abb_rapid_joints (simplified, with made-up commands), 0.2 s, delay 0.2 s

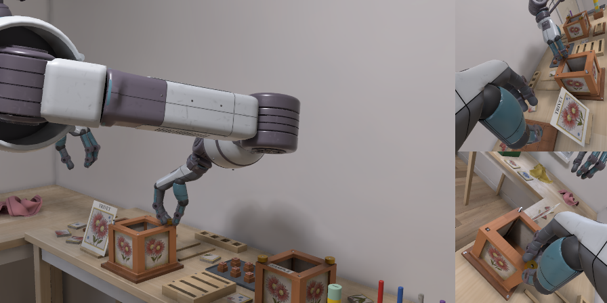R joints 89 23 -102 94 111 -49 -54, 550 128 152, -1 0 -100, -38 92 1, 12, tips 22 43 152, 34 74 154, 9 77 154. L joints 133 111 -129 121 104 -51 -40, 434 473 272, 13 -12 -98, -71 68 -17, 36, tips 22 -30 153, 34 -86 155, 9 -86 154. Torso joints 561. Base. Camera -370 -1225 652, 63 76 -18, 77 -64 2
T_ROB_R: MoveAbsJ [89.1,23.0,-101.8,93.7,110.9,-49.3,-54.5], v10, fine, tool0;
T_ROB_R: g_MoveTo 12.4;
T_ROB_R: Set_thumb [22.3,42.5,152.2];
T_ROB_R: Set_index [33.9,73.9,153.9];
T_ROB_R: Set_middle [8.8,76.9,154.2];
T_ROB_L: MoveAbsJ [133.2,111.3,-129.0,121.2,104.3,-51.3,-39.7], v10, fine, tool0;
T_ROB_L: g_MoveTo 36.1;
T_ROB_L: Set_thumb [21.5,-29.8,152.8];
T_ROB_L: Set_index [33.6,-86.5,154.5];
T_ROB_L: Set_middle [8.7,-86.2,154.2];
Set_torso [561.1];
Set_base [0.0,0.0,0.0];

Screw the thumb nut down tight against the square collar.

T_ROB_R: MoveAbsJ [97.2,25.1,-113.2,103.0,92.0,-29.6,-13.7], v300, fine, tool0;
T_ROB_R: g_MoveTo 0.0;
T_ROB_R: Set_thumb [24.6,70.4,141.3];
T_ROB_R: Set_index [31.5,59.5,148.9];
T_ROB_R: Set_middle [7.8,61.6,147.1];
T_ROB_L: MoveAbsJ [133.2,111.1,-129.0,121.2,104.2,-51.3,-39.5], v10, fine, tool0;
T_ROB_L: g_MoveTo 36.4;
T_ROB_L: Set_thumb [21.7,-29.9,153.0];
T_ROB_L: Set_index [33.6,-85.9,154.6];
T_ROB_L: Set_middle [8.7,-86.5,154.3];
Set_base [0.1,0.0,0.0];
